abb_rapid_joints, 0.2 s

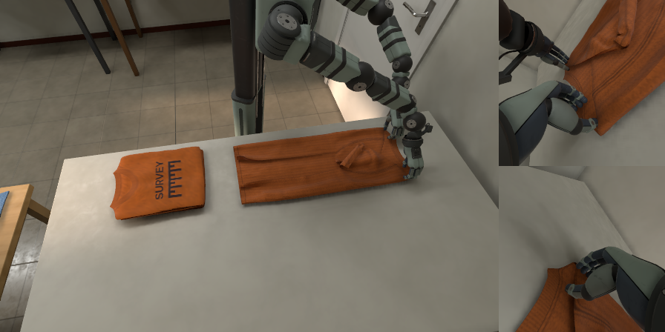R joints 68 -16 1 16 49 -27 39, 625 -181 802, 2 0 -100, 52 -86 1, 33, tips 13 17 105, 18 62 105, 4 62 105, -10 63 102. L joints 67 16 78 65 28 4 -106, 533 -12 800, -1 -1 -100, -51 86 0, 33, tips 13 -16 104, 17 -62 105, 4 -63 105, -11 -63 102. Torso joints 822. Base. Camera 268 -911 1701, -21 50 -84, 93 37 -2
T_ROB_R: MoveAbsJ [68.4,-16.4,1.2,16.0,49.3,-27.4,39.4], vmax, fine, tool0;
T_ROB_R: g_MoveTo 32.9;
T_ROB_R: Set_thumb [12.9,16.6,104.6];
T_ROB_R: Set_index [17.9,62.0,105.0];
T_ROB_R: Set_middle [3.6,62.2,104.9];
T_ROB_R: Set_ring [-10.5,63.1,102.2];
T_ROB_L: MoveAbsJ [66.9,15.5,78.5,64.9,28.1,3.6,-105.5], vmax, fine, tool0;
T_ROB_L: g_MoveTo 33.3;
T_ROB_L: Set_thumb [12.6,-16.3,104.5];
T_ROB_L: Set_index [17.4,-61.8,105.0];
T_ROB_L: Set_middle [3.5,-62.8,104.9];
T_ROB_L: Set_ring [-10.6,-63.1,101.9];
Set_torso [822.0];
Set_base [0.0,0.0,0.0];

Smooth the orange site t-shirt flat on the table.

T_ROB_R: MoveAbsJ [67.7,-16.8,-5.2,15.9,45.4,-32.1,44.9], vmax, fine, tool0;
T_ROB_R: g_MoveTo 33.1;
T_ROB_R: Set_thumb [13.0,16.2,104.6];
T_ROB_R: Set_index [17.8,62.2,105.0];
T_ROB_R: Set_middle [3.6,61.3,104.5];
T_ROB_R: Set_ring [-10.5,62.9,102.1];
T_ROB_L: MoveAbsJ [66.5,15.2,78.2,64.1,27.5,3.3,-105.8], vmax, fine, tool0;
T_ROB_L: g_MoveTo 33.8;
T_ROB_L: Set_thumb [12.8,-15.9,104.6];
T_ROB_L: Set_index [17.4,-61.9,105.0];
T_ROB_L: Set_middle [3.6,-62.7,105.4];
T_ROB_L: Set_ring [-10.6,-62.9,101.9];
